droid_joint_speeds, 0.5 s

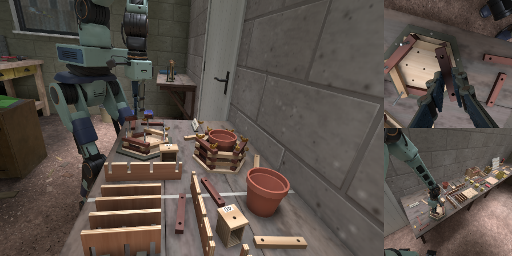R joints -4 44 -24 119 41 26 58, 424 -122 108, 0 0 -100, -93 36 0, 16. Torso joints 364. Base. Camera 914 -596 334, -45 81 -38, 85 51 8

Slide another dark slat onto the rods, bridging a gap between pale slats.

[0.02, 0.03, 0.03, -0.01, 0.02, -0.03, -0.02, 0.94, 0.000, 0.000, 0.000, 0.000]
